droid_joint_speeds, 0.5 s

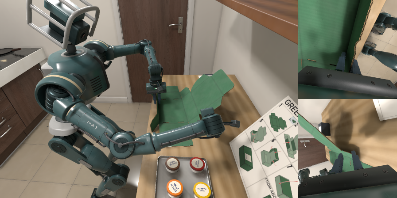R joints 66 28 -43 53 98 -80 5, 635 -151 885, 14 77 -62, 21 -64 -74, 27. L joints 87 34 -94 113 84 -84 -6, 400 95 812, 3 -2 -100, -100 -9 -3, 14. Torso joints 288. Base. Camera 453 -740 1417, -10 82 -57, 100 8 -6

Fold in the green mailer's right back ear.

[-0.27, 0.20, 0.05, 0.32, 0.03, 0.07, 0.24, 0.92, 0.00, -0.01, 0.02, -0.05, 0.07, -0.03, -0.05, 1.00, 0.000, 0.000, 0.000, 0.000]
